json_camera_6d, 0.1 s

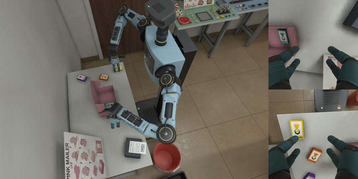R -158 -196 1415, 1 53 85, 22 83 -52, 69, tips 19 -43 131, 19 42 131, -19 43 131, -19 -43 131. L -141 210 1101, -17 43 89, 25 89 -38, 69, tips 19 43 131, 19 -43 131, -19 -43 131, -19 42 131. Base. Camera 2016, -1 -53 -85
{"right": {"position": [-0.158, -0.196, 1.415], "rotation": [0.976, -0.189, 0.106, 0.216, 0.825, -0.522], "gripper": 0.069, "thumb": [0.019, -0.043, 0.131], "index": [0.019, 0.042, 0.131], "middle": [-0.019, 0.043, 0.131], "ring": [-0.019, -0.043, 0.131]}, "left": {"position": [-0.141, 0.210, 1.101], "rotation": [0.954, -0.155, 0.256, 0.247, 0.891, -0.380], "gripper": 0.069, "thumb": [0.019, 0.043, 0.131], "index": [0.019, -0.043, 0.131], "middle": [-0.019, -0.043, 0.131], "ring": [-0.019, 0.042, 0.131]}, "base": [0.000, 0.000, 0.000]}

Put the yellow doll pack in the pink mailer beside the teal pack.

{"right": {"position": [-0.157, -0.238, 1.449], "rotation": [0.978, -0.183, 0.105, 0.211, 0.830, -0.516], "gripper": 0.069, "thumb": [0.019, -0.042, 0.131], "index": [0.019, 0.043, 0.131], "middle": [-0.019, 0.043, 0.131], "ring": [-0.019, -0.043, 0.131]}, "left": {"position": [-0.141, 0.210, 1.101], "rotation": [0.954, -0.155, 0.256, 0.247, 0.891, -0.381], "gripper": 0.069, "thumb": [0.019, 0.042, 0.131], "index": [0.019, -0.043, 0.131], "middle": [-0.019, -0.043, 0.131], "ring": [-0.019, 0.043, 0.131]}, "base": [0.000, 0.000, 0.000]}
